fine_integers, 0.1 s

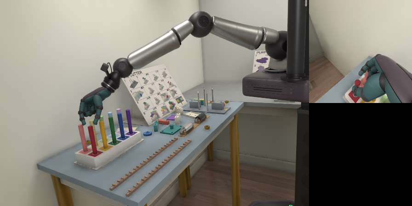R 400 732 172, -32 38 -87, 75 66 1, 17, tips 16 25 125, 15 70 126, 7 43 66, -10 42 59, -21 39 54. Base. Camera -408 1025 420, 78 -57 -25, -61 -78 -11
40026,73249,17173,-10969,-24171,-3104,1668,1628,2475,12456,1474,6970,12558,675,4316,6614,-1007,4241,5918,-2146,3900,5361,0,0,0

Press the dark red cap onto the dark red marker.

39973,73219,21658,-10967,-24176,-3095,1611,1528,2475,12456,1519,6915,12556,674,4236,7217,-1006,4026,6371,-2103,3930,5596,3,6,0
